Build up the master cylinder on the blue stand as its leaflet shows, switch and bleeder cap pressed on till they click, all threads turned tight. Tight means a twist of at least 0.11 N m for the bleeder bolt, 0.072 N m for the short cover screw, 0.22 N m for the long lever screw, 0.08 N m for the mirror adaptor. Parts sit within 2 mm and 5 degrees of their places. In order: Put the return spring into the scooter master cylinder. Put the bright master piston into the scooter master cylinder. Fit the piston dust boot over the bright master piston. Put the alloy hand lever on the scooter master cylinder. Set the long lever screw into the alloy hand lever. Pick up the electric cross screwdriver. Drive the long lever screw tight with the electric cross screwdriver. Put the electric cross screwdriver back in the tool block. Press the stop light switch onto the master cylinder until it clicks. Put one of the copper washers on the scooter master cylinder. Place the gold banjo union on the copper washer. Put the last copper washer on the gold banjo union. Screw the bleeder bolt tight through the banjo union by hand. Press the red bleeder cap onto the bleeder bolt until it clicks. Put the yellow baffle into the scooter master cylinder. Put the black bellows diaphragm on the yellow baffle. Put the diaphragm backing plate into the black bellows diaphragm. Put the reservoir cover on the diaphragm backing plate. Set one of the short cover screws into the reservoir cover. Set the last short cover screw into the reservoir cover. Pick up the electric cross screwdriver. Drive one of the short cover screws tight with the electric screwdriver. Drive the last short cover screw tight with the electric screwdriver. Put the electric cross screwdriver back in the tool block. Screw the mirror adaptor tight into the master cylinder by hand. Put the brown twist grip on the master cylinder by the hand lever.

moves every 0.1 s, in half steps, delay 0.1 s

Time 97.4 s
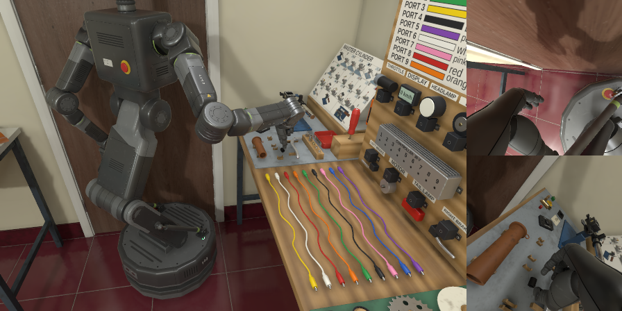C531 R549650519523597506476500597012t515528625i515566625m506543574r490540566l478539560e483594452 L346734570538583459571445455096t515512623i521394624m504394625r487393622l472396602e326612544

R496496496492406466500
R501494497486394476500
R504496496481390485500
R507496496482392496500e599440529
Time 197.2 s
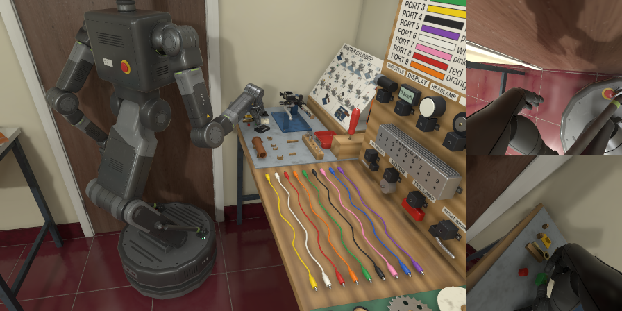C531 R528658583532595505485500599011t517528606i518564608m506544574r490541566l479539560e475628497 L346734570538583459571445455096t515512623i521394624m504394625r487393622l472396602e326612544

Rt500503500i500495500
Rt500501500i500499499
Rt501502499i501497498m500500499l500500499
Rt501505497i501494496m500500497r500500497l500500497
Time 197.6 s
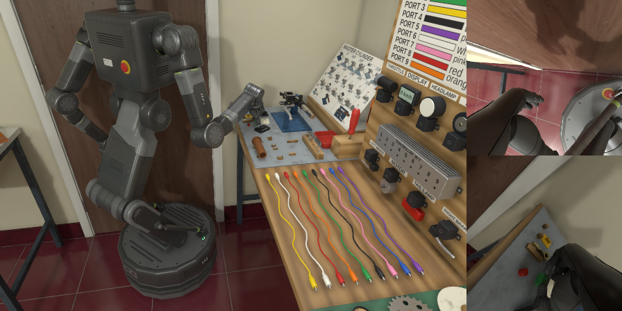C531 R528658583532595505485500599008t517529606i518561608m506544574r490541566l479539560e475628497 L346734570538583459571445455096t515512623i521394624m504394625r487393622l472396602e326612544

Rt501508496i502491495
R499500503m500500497r500500497l501500497
Rt500509496i502489495m500500497r500500497l501501498
Rm500500497l501501498
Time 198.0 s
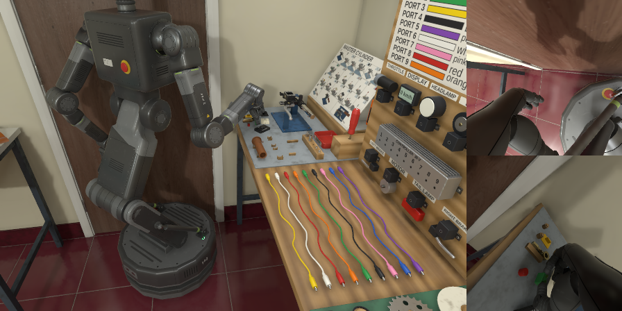C531 R528658583532595505485500599007t518531606i518562608m506544571r490540562l479540556e475628497 L346734570538583459571445455096t515512623i521394624m504394625r487393622l472396602e326612544

Rm500500497r500500497l500500498
hold
Rm500500497r500501497l500500498
hold
Rm500500497r500501498l500501498
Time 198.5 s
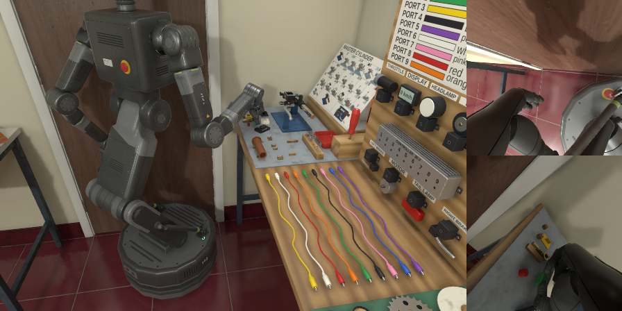C531 R527658583532595505485500599007t518531606i518562608m506544566r490541558l479540553e475628497 L346734570538583459571445455096t515512623i521394624m504394625r487393622l472396602e326612544

R501500502
R501490502
R503478501m500501498r499501499l500501499
R512468505
R523464511
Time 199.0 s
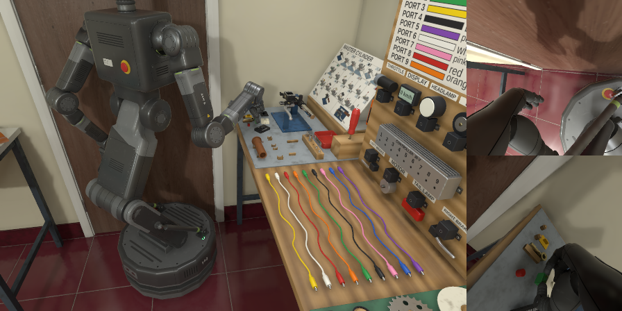C531 R528655583532595505485500599007t518531607i518561608m506545563r490542556l478542551e476627497 L346734570538583459571445455096t515512623i521394624m504394625r487393622l472396602e326612544

R541452520
R556442523
R565432528e565482546
R568432529
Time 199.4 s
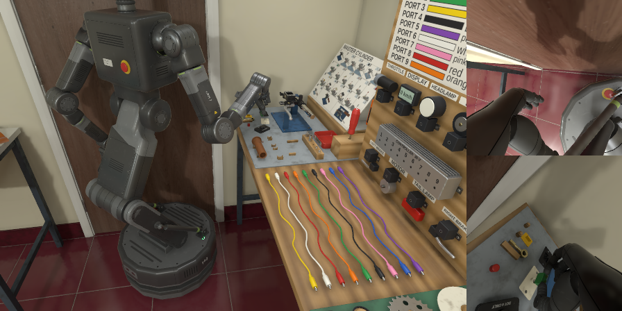C531 R537644587532595505485500599007t518531607i518561608m506545562r490542556l478542551e487625504 L346734570538583459571445455096t515512623i521394624m504394625r487393622l472396602e326612544

R569434530
R570442528499500498500
R564458526501500497500
R559476524
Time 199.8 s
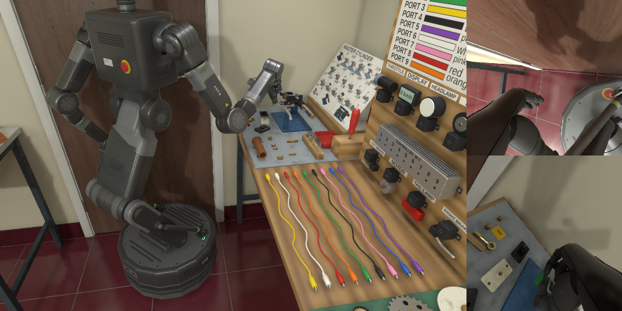C531 R551633592532595505485500599007t518531607i518561608m506545562r490542556l478542551e499619513 L346734570538583459571445455096t515512623i521394624m504394625r487393622l472396602e326612544

R544496521
R530508516
R516510510
hold
